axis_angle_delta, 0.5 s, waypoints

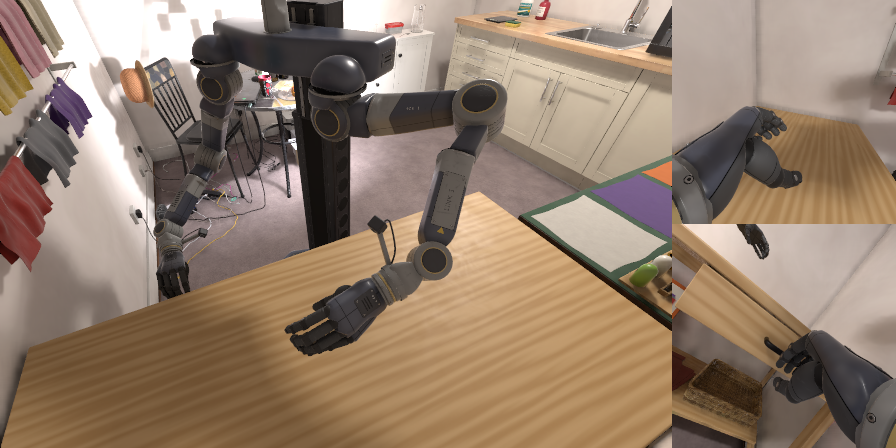R 482 -68 686, 35 60 -72, 36 62 70, 14, tips 15 32 123, 22 61 126, 3 61 126, -13 60 121, -28 61 109. L 453 397 951, 35 -70 -62, -92 -13 -37, 69, tips 15 -5 125, 21 -89 125, 4 -89 126, -13 -90 122, -27 -88 110. Base. Camera 660 624 1449, -59 -44 -67, -58 82 -3

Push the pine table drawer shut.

right position: -1.6 -3.0 1.5; rotation: -0.93 0.38 -0.03 0.6; gripper: 2.7; thumb: 0.0 -0.7 0.1; index: 0.0 0.6 -0.1; middle: 0.1 0.7 0.0; ring: 0.0 0.8 0.0; little: 0.0 0.8 0.0
left position: 0.0 -0.1 0.0; rotation: -0.99 0.07 0.15 0.5; gripper: 6.9; thumb: 0.0 0.0 0.0; index: 0.0 0.0 0.0; middle: 0.0 0.0 0.0; ring: 0.0 0.0 0.0; little: -0.1 -0.3 -0.1
base: 0.0 0.0 0.0
